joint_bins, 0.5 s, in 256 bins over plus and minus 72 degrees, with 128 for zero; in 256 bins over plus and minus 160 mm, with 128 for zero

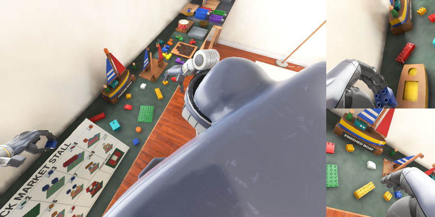R joints 98 23 -46 125 46 -106 -24, 321 -392 249, 0 0 -100, 100 0 0, 96, tips 15 -12 123, 21 106 124, 4 106 125, -13 107 122, -28 104 102. L joints 59 57 -77 89 70 -63 -23, 533 211 191, 2 -3 -100, -72 69 -4, 25, tips 15 -27 124, 24 -67 125, 5 -68 125, -10 -43 56, -22 -41 51. Torso joints 630. Base. Camera 76 -42 725, 34 -37 -86, -73 -68 0

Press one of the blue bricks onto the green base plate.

128 128 128 129 128 128 128 255 128 128 128 128 128 128 128 128 128 128 128 128 128 128 128 129 128 128 128 128 128 127 27 128 128 128 128 128 128 128 128 128 128 128 128 128 128 128 128 128 127 128
